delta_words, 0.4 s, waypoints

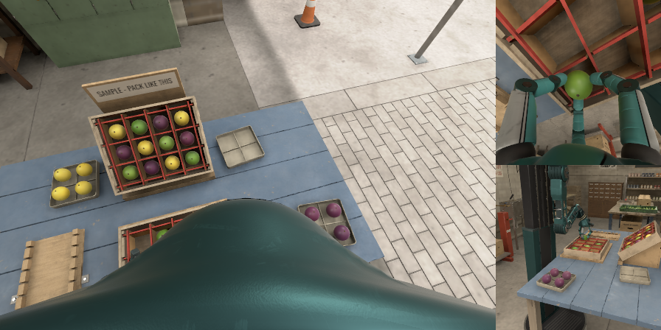R -307 729 -20, 0 100 0, 71 0 -70, 42, tips 0 -29 152, 26 15 152, -25 14 151. Base. Camera 799, 0 88 47, 100 0 0

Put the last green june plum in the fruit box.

R right 3 close 15t500515494i482487491m517489491 B500500500
